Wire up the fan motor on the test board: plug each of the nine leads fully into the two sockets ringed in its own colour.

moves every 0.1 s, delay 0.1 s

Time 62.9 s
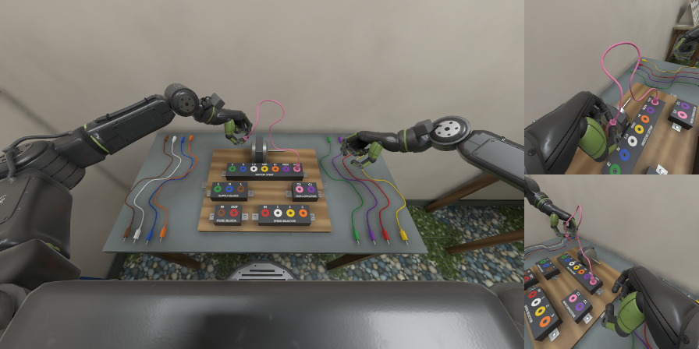C556 R561606337447581475458500591011t517528606i518565607m506543574r490540566l479539559e627556258 L484606353540587472447497415002t518465607i518443608m507455562r490457556l478458550e394567297 E500556

L554500461493493484500t501486491i503514491m500499499
L554501462494491486500t501488493i503512493
L550506464496491488500t501486492i503514492
L544513468497491489500m500500501
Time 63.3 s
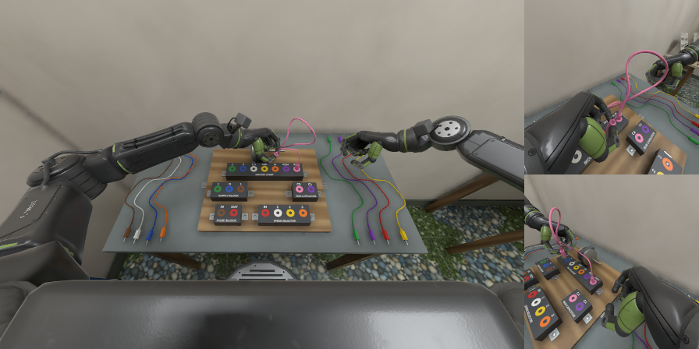C556 R561606337447581475458500591011t517528606i518565607m506543574r490540566l479539559e627556258 L510606337562572469456499410002t518465606i521443608m507454562r490456555l478458550e399577298 E500556

L535520476498492491500
L525525483498493493500
L513526490499495496500
L505523496500497498500
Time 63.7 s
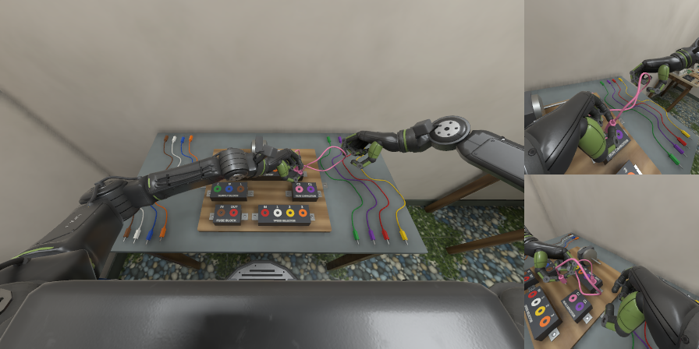C556 R561606337447581475458500591011t517528606i518565607m506543574r490540566l479539559e627556258 L526614326574562474467500406002t516466607i518443609m507454562r490456555l478458550e410595293 E500556

L501516499
L500509499
L499504499
hold
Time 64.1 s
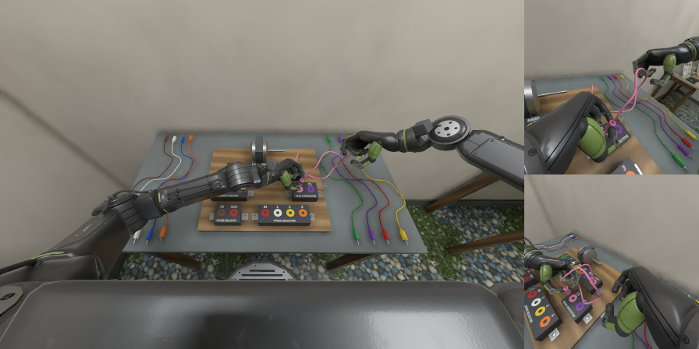C556 R560606337447581475458500591011t517528606i518565607m506543574r490540566l479539559e627556259 L528622325576560476469501405002t516466607i518443609m507454562r490456555l478458550e412600289 E500556

hold
hold
hold
hold
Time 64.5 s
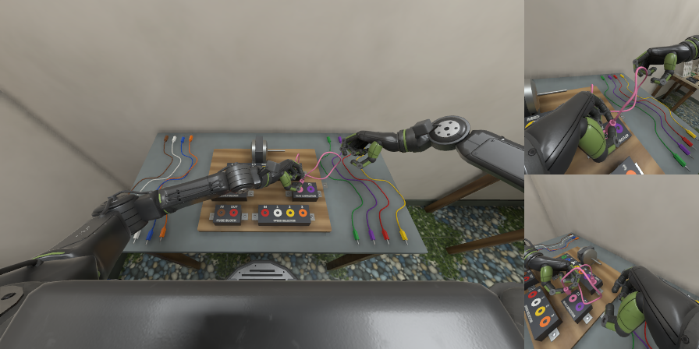C556 R560606337447581475458500591011t517528606i518565607m506543574r490540566l479539559e627556258 L528622325576561476469501405002t516466607i518443609m507454562r490456555l478458550e412600288 E500556

hold
L499499499500500499500
L499502500499498497500
L499504500497497495500
L500505499497497494500
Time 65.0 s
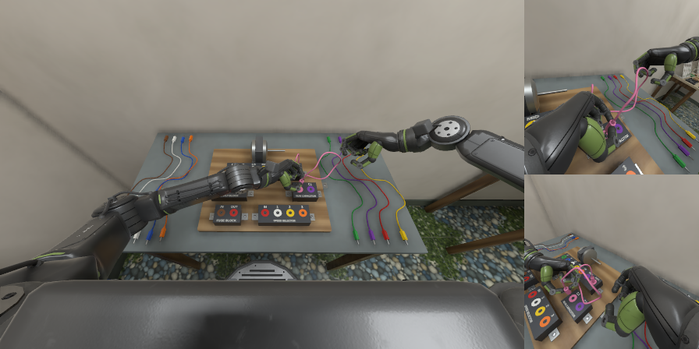C556 R560606337447581475458500591011t517528606i518565607m506543574r490540566l479539559e627556258 L528623325577559477471501404002t516466607i518443609m507454562r490456555l478458550e412601287 E500556

L500505499497496493500
L500506499497496494500
L499505499498498496500
L499503500
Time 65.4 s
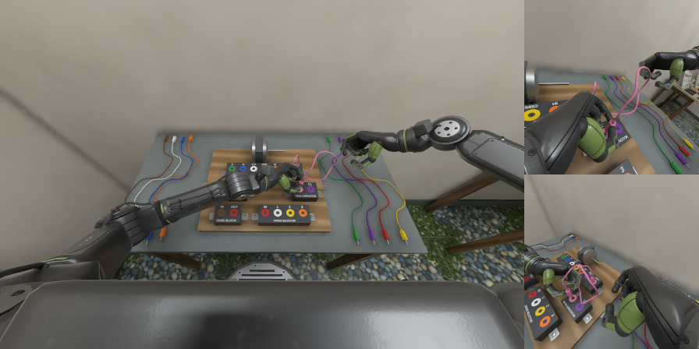C556 R561606337447581475458500591011t517528606i518565607m506543574r490540566l479539559e627556258 L529625325584551478476499403002t516466607i518443609m507454562r490456555l478458550e412606282 E500556

L499502500
L499502499
L499502499
L499502499
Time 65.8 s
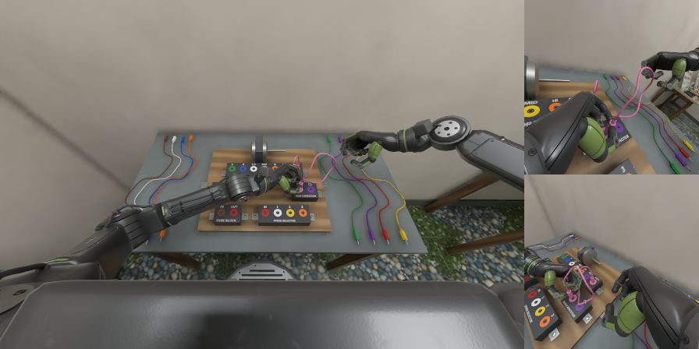C556 R561606337447581475458500591011t517528606i518565607m506543574r490540566l479539559e627556258 L529627325584549478476498403002t516466607i518443609m507454562r490456555l478458550e412607281 E500556

L499502499
L499502499
Lt503483491i503516490m500501500
L499499499t503480488i504519487
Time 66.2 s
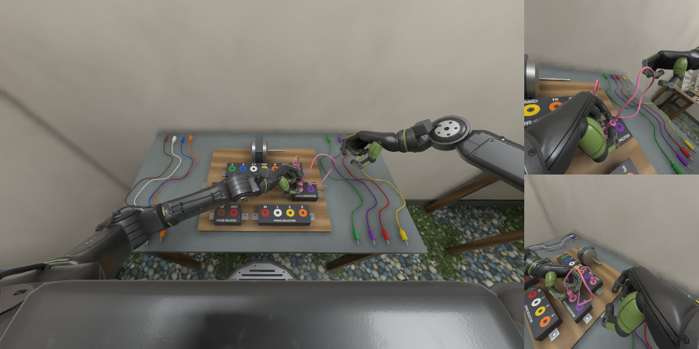C556 R561606337447581475458500591011t517528606i518565607m506543574r490540566l479539559e627556259 L529627325584549478476499403002t516466607i518443609m507454562r490456555l478458550e412607281 E500556

Lt504480487i504520486
hold
hold
hold
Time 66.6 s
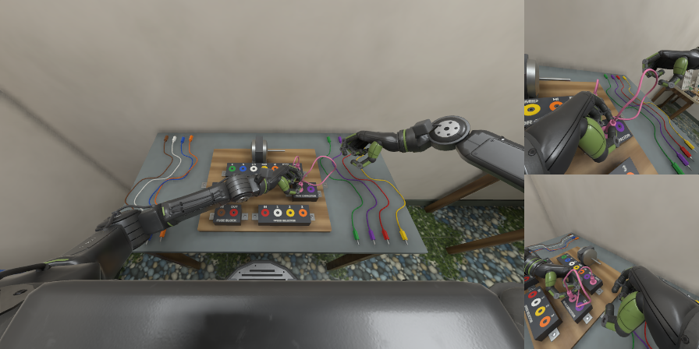C556 R561606337447581475458500591011t517528606i518565607m506543574r490540566l479539559e627556259 L529627325584549478476498403002t516466607i519443609m507455562r490456555l478458550e412607281 E500556

hold
Lt503482490i503517489
Lt502486492i502514491
L500501499
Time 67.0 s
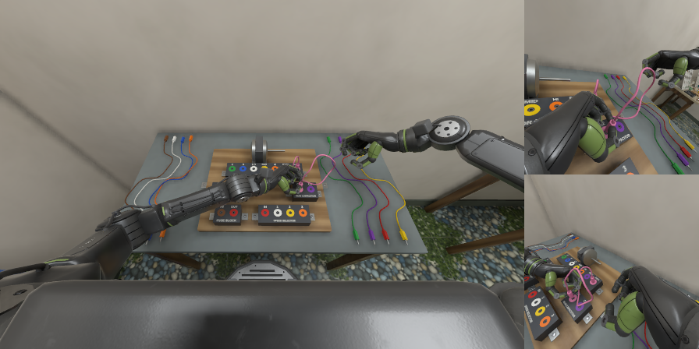C556 R560606337447581475458500591011t517528606i518565607m506543574r490540566l479539559e627556259 L529627325584549478476498403002t517466607i519443609m507455562r490456555l478458550e412607281 E500556

L500503499i502514491
L500505500t502484492i501515491
L500507500t503482490i502517489
L500508499t503478487i504520486
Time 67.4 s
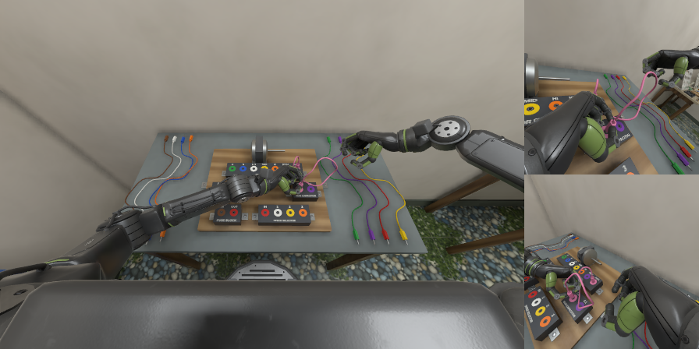C556 R561606337447581475458500591011t517528606i518565607m506543574r490540566l479539559e627556259 L529628326584549478476499403002t517466607i519443609m507455562r490456555l478458550e413607281 E500556

L499508498t503476484i505522483
L499510498t504473482i506524481
L499512499t504472480i506525479
hold
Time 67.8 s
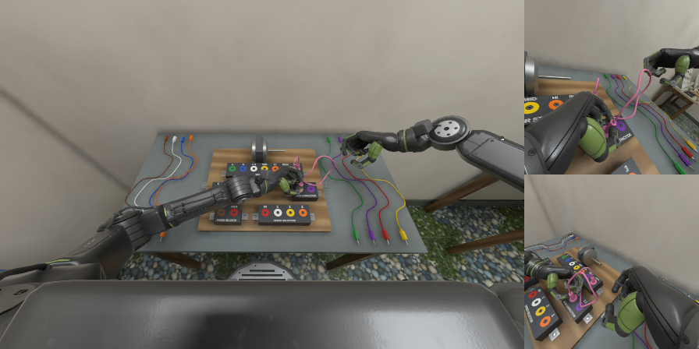C556 R561606337447581475458500591011t517528606i518565607m506543574r490540566l479539559e627556259 L529629326585548479476499403002t518466607i519443609m507455562r490456555l478458550e413607281 E500556

L499508498
hold
hold
L499499499500500500500
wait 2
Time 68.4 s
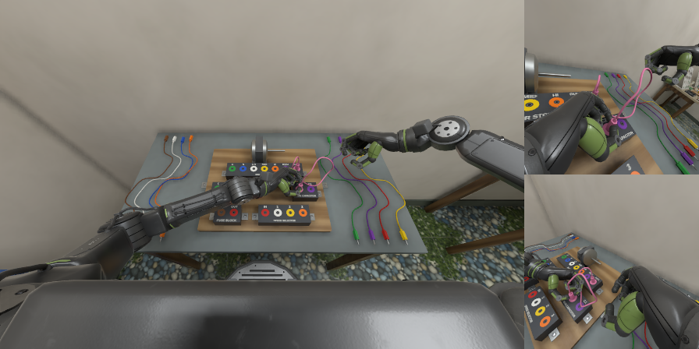C556 R561606337447581475458500591011t517528606i518565607m506543574r490540566l479539559e627556259 L529631326585549479476499403002t519465607i519443609m507455562r490456555l478458550e413608281 E500556

hold
Lt502473480r500501501l500500501
Lt501480487i504518486m500501503l501501502
Lt499494497i501504495m500502507r500501504l501502505
Lt498503499i499494498m500501507r500502509l500501505
Lt498505500i499493499m500500506r500502505l500501504
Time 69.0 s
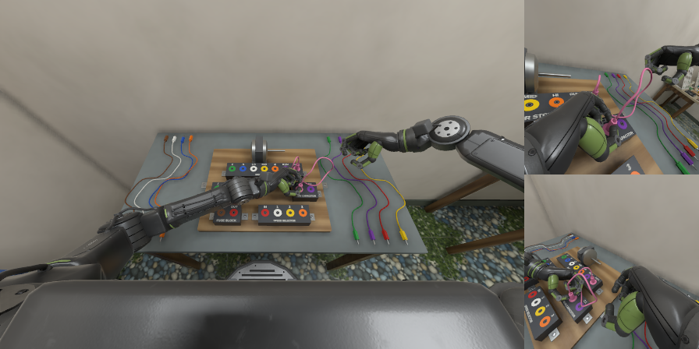C556 R561606337447581475458500591011t517528606i518565607m506543574r490540566l479539559e627556259 L529631325585549479476499403001t519466607i519443609m507456566r490457557l478459552e413608280 E500556

Lt498505500i499493500m500500503r500501503
Li499497501m500500502r500500502l500500502
Lm499500503
Lt500499500i500501500r500500502
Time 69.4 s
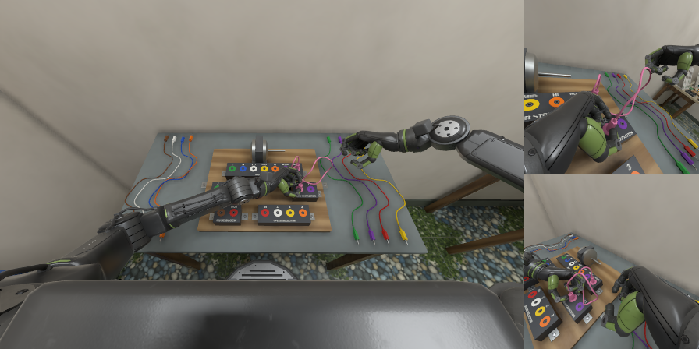C556 R561606337447581475458500591011t517528606i518565607m506543574r490540566l479539559e627556258 L529631325585549479476499403009t517470606i518435608m507457572r490459564l478460557e413608280 E500556

L499499499501500502500r500500502l501500501
L500497498501500506500
L501490498503500510500
L501484498504500512500l500501501
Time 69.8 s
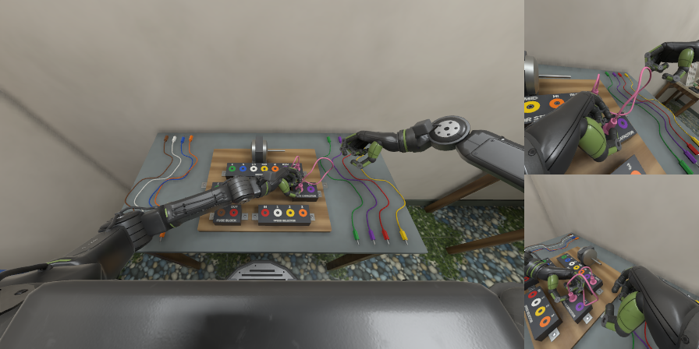C556 R561606337447581475458500591011t517528606i518565607m506543574r490540566l479539559e627556259 L529631325581554479476499403008t517470606i518436608m506457574r490459566l479460558e414608281 E500556

L500485498504500511500
L499488499503500509500
L499493499
hold
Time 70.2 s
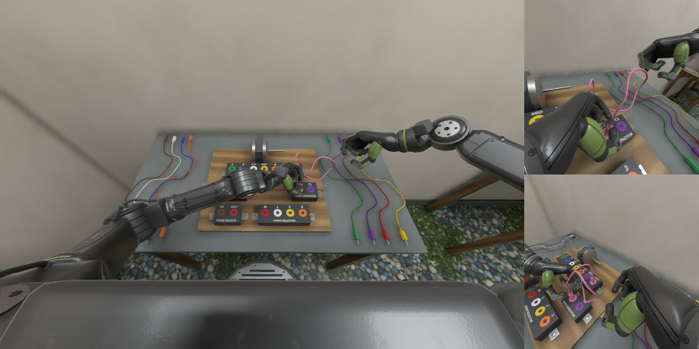C556 R560606337447581475458500591011t517528606i518565607m506543574r490540566l479539559e627556259 L529625325572567482476500403008t517469606i518436608m506457574r490459566l478461559e416605285 E500556

hold
hold
Lt501496500i501505500
hold
Lt500496500i500505500
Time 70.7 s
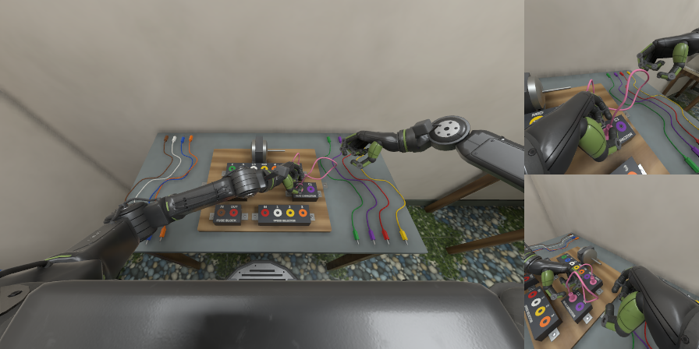C556 R560606337447581475458500591011t517528606i518565607m506543574r490540566l479539559e627556259 L529625325572567482476500403005t517468606i518438608m506457574r490459566l478461559e416605286 E500556

Li500505500
Li501505500
Lt500498500i501505500
Lt500498500i500505500
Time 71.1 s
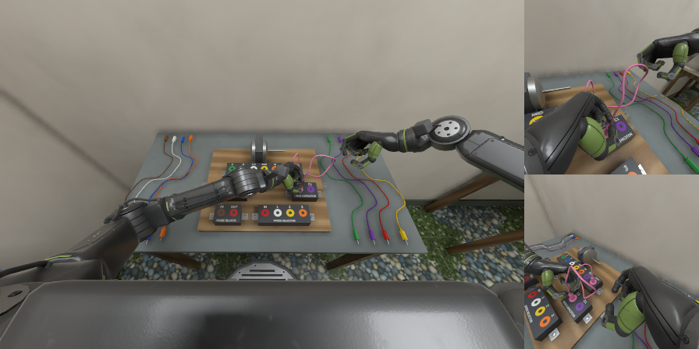C556 R560606337447581475458500591011t517528606i518565607m506543574r490540566l479539559e627556259 L529625325572567482476500403000t517464607i519444608m506457574r490459566l478461559e416605286 E500556

Lt500497500i500505499
Lt500497500i500505499
Lt500496499i501505498
Lt500495499i501505498
Lt500497499i500501499
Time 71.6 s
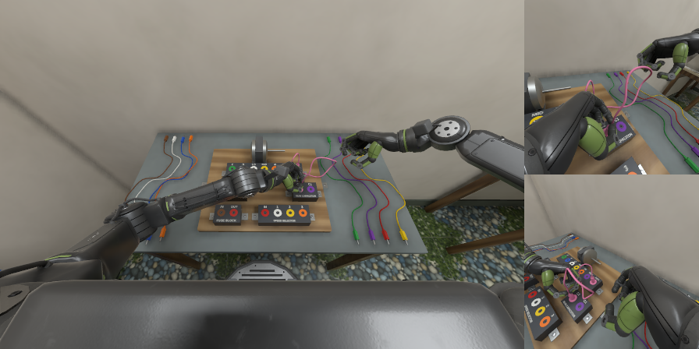C556 R560606337447581475458500591011t517528606i518565607m506543574r490540566l479539559e627556258 L529625325572567482476500403000t517462607i519447609m506457574r490459566l478461559e416605286 E500556

Lt501489493i502511493m500499499r500500498l501500499
Lt503480486i505520485m501500497r500500497l501500497
Lt504474479i506525478
Lt504476482i505522481m500500497r500500497l501500497
Lt503480486i504518486m500500497r500500497l501499498
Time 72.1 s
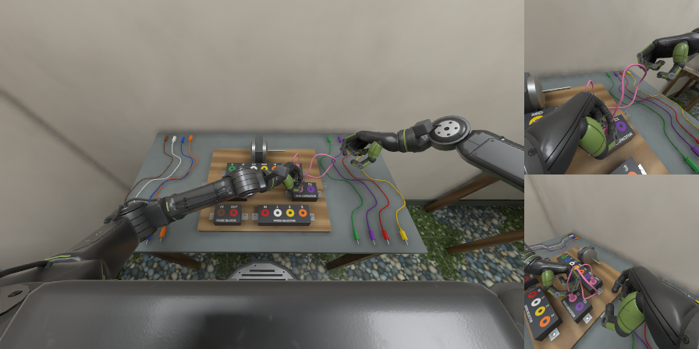C556 R560606337447581475458500591011t517528606i518565607m506543574r490540566l479539559e627556258 L529626325572567482476500403000t518460606i520450607m507457571r490459563l479461557e416605286 E500556

L499499499t502484490i503514490m500500497l501499498
L499500499t501487492i502511492m500500497r500500497l500500498
L499502499t501488493i502511493m500500497l500500498
L499504499t501491495i502508495m500500497r500500497l500500498
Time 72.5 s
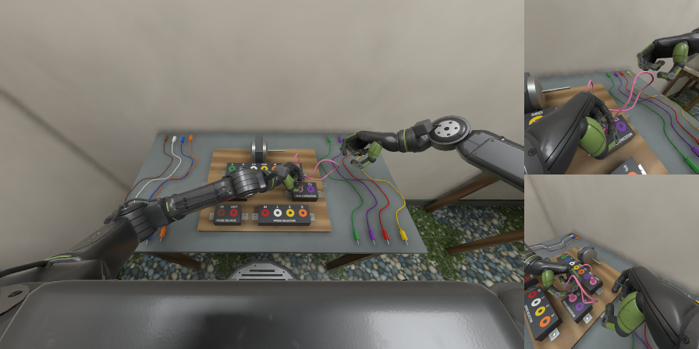C556 R560606337447581475458500591011t517528606i518565607m506543574r490540566l479539559e627556259 L529626325572567482476500403000t518460606i520450608m507457567r490460560l479460554e416605285 E500556

L499506499t500494497i501506497m500499498r500499498l500499499
L498508499t500495498i501504498m500499501r499499500l500499501
L498509499t500495498m500500503r499499502l500500502
L498510499m500500504r500500503l500500503
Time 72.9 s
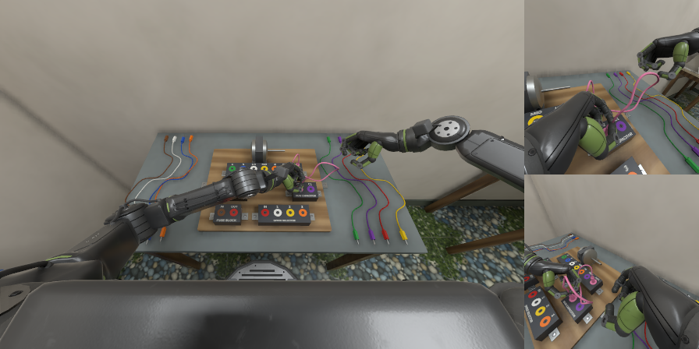C556 R561606337447581475458500591011t517528606i518565607m506543574r490540566l479539559e627556259 L529626325573566482476501403000t518461606i520449608m507456566r490459559l479459553e416606285 E500556

L499512499m500500504r500500503l500501503
L498514499
L498515499
L498517499499500502500r500500501
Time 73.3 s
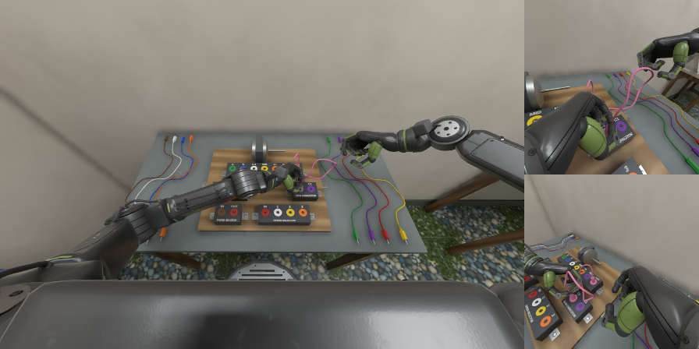C556 R561606337447581475458500591011t517528606i518565607m506543574r490540566l479539559e627556259 L530627326573566483476502403000t518461605i520449607m507456570r490459562l478460556e417606285 E500556

L498519499m500500501
L498520499
L499500501500500500500
hold
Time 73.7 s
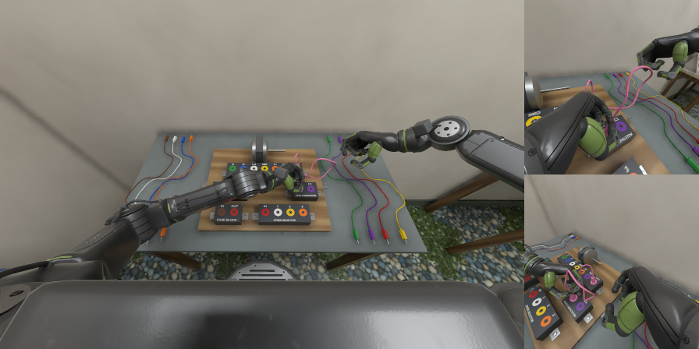C556 R561606337447581475458500591011t517528606i518565607m506543574r490540566l479539559e627556260 L530627326573566483475502403000t518462605i520449606m507456571r490459563l478460557e417606286 E500556

hold
hold
hold
hold
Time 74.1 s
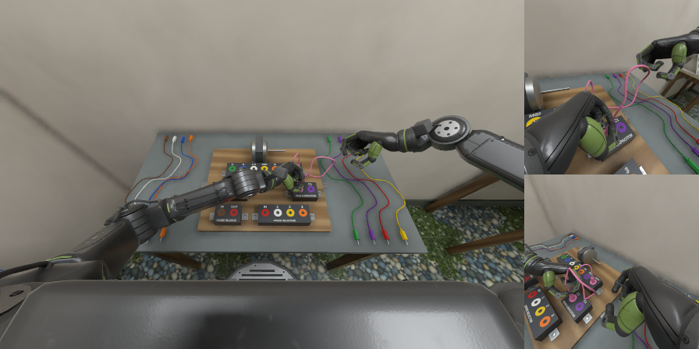C556 R561606337447581475458500591011t517528606i518565607m506543574r490540566l479539559e627556259 L530626326574566483475502403000t518462606i520449608m507456571r490459563l478460557e416606285 E500556

hold
hold
L499499499500500500500
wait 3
L499499499
hold
hold
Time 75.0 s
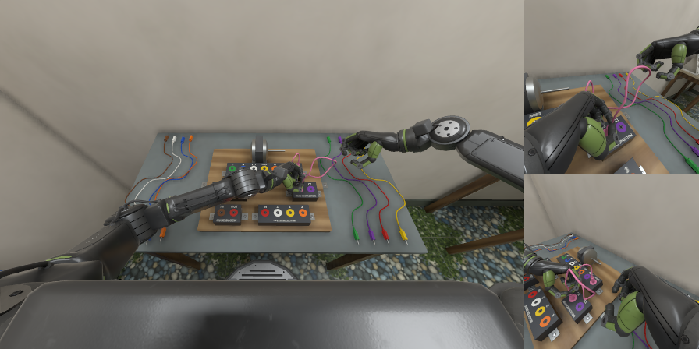C556 R561606337447581475458500591011t517528606i518565607m506543574r490540566l479539559e627556259 L529626326573566483475502403000t518462607i520449608m507456571r490459563l478460557e416606285 E500556

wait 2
R499495500501502498500 Lt500496498i500503497l501500501
R500491503501505496500 Lt500503500i499495499m500500502r500500502l501500502
R501484509502510494500 Lt499508500i498488500l500500502
R502478516502513491500 Lt500510502i499487500m499500502r500500502l500500502
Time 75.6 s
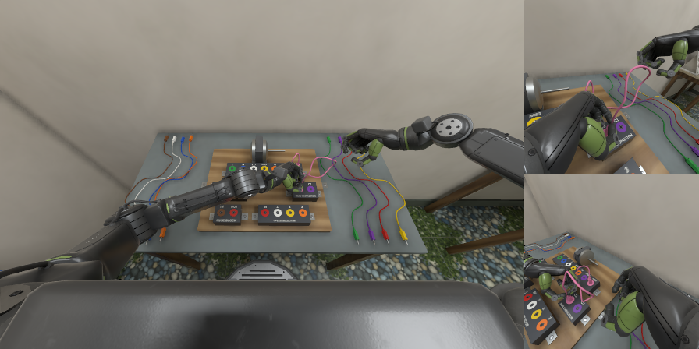C556 R561603338449583479463501593011t517528606i518565607m506543574r490540566l479539559e627555258 L529626326573566483475502403000t518463606i519446608m507456572r490459564l479461558e416606285 E500556

R505473522502517488500 L499498499t500509502i499490500m499500502
R509472526502520486500 L498495500t500504500r500501501
R513477523502522485500 L495488501m500500501r500501501
R516484516500523484500 L491480502
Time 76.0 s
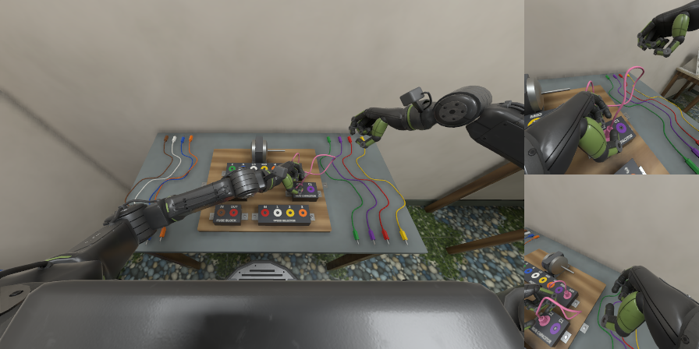C556 R565593349461592494489502599011t517528606i518566607m506543574r490540566l479539559e626552261 L529625326573566483475502403012t517472607i518434608m506456574r490459566l479461559e416606285 E500556

R518494504498523484500 L484472504500500501500t500500499
R520503493497523484500 L477467508500500502500
R520511482496523484500 L470468515501501503500
R520515475495523484500 L462474522501501505500
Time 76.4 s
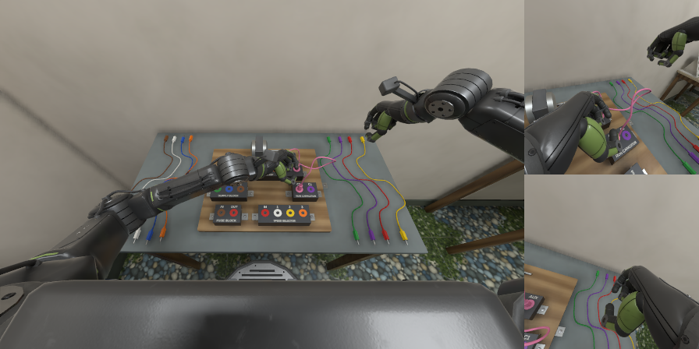C556 R574592350483599501525503597011t517528606i518566607m506543574r490540566l479539559e625550265 L521613329572567483475502403012t517472606i518434608m506456574r490460566l479461559e411600288 E500556

R518518469493523485500 L453481528501501505500
R515520464491523486500 L447489530501502505500e464464500
R512522459489523487500e496501510 L442494528501502506500
R508523456488522487500 L439497524501502506500
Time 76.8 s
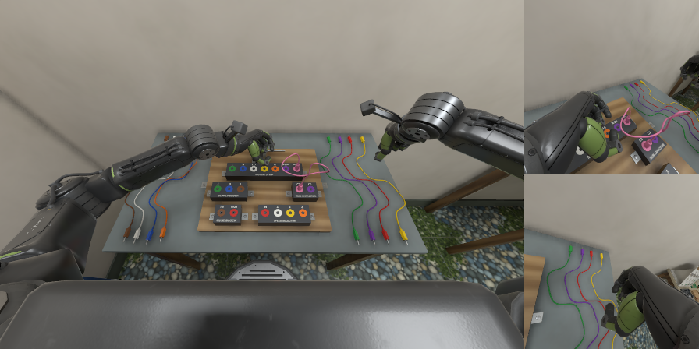C556 R583600336504600493558504582011t517528606i518566607m506543574r490540566l479539559e625551267 L500606342566573483473502404012t517472606i518434608m506456574r490460566l479461559e396585291 E500556

R503525455487522488500 L437499516501503505500
R497527455486522490500 L436499509501504504500
R490528456486521492500e488501525 L439499502501504503500
R485528459487519494500e484489530 L444500495501504503500
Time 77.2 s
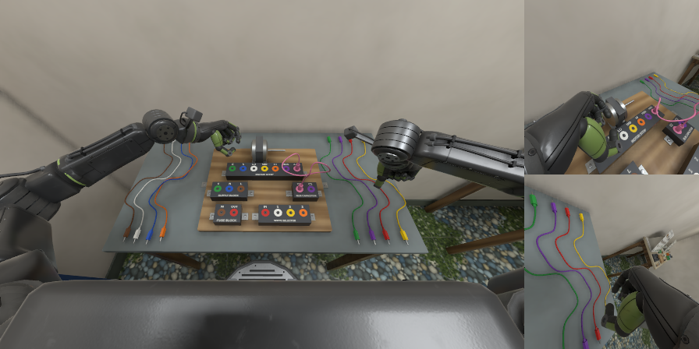C556 R584611317514595473582505557011t517528606i518566607m506543574r490540566l479539559e622554273 L472606348560578481469501405012t517472606i518434608m506456574r490460566l479461559e382574282 E500556

R481527460486519494500e480490534 L444500488500505503500
R477530458485520495500e476498535 L442500482500505503500
R476531461485520496500e472500535 L445499481500505502500
R479531467486518498500e476502528 L454499482500505501500
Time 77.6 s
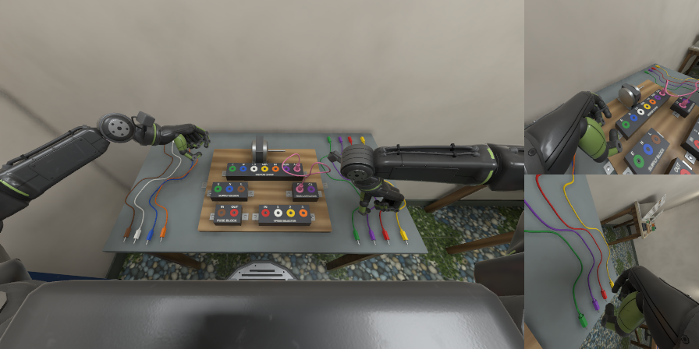C556 R576624299510587452595506531011t517528606i518566607m506543574r490540566l479539559e614552286 L447606342555580478463500407012t517472606i518434608m506456574r490460566l479461559e372568268 E500556

R485528476489515499500e482510518 L466499486500504501500
R491524484492511500500e489515509 L478499492500503501500
R496517492495506501500e494512504 L489499496
R499511496e497506502
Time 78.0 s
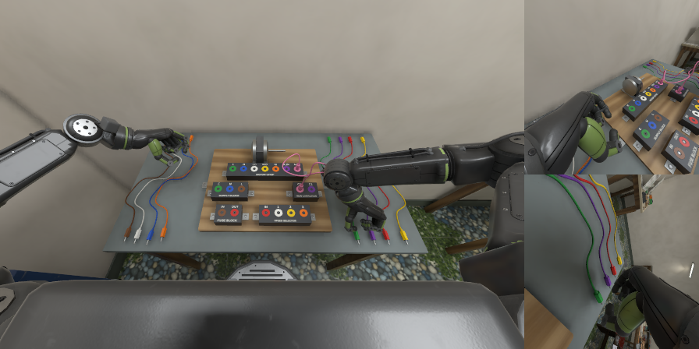C556 R570635290502579439599506511011t517528606i518566607m506543574r490540566l479539559e606555295 L433606337553581475458500409012t517472606i518434608m506456574r490460566l479461559e367563259 E500556

R501505498
R501501499500501500500
hold
R500500499500500500500
